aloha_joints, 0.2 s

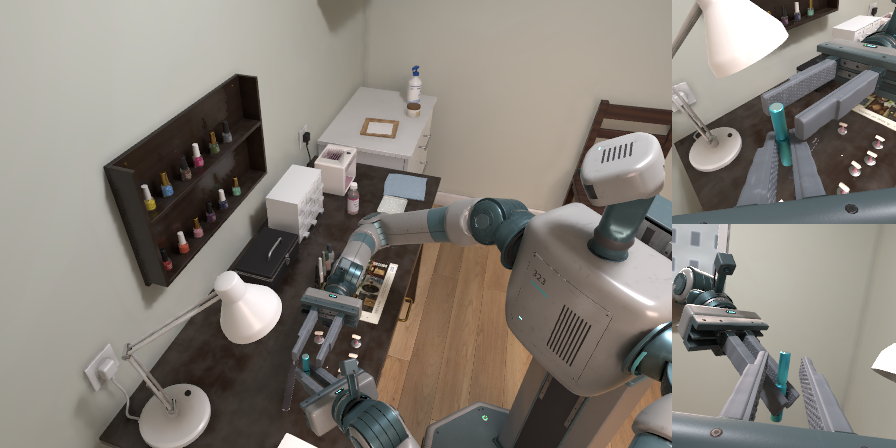R joints 20 55 -24 133 -133 18 16, 591 -168 324, 69 72 7, 72 -70 -1, 39. L joints 65 19 -60 104 -101 54 -9, 601 -163 280, 12 -87 -48, -99 -14 1, 15. Torso joints 668. Camera 788 361 1094, -34 -71 -62, -90 44 0
[1.136, 0.332, -1.041, 1.815, -1.764, 0.948, -0.150, 0.11, 0.344, 0.952, -0.421, 2.313, -2.324, 0.315, 0.288, 0.30, 0.668]

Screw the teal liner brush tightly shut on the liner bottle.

[1.140, 0.327, -1.036, 1.789, -1.708, 0.958, -0.214, 0.07, 0.607, 1.060, -0.541, 2.362, -2.175, 0.621, 0.371, 0.36, 0.667]
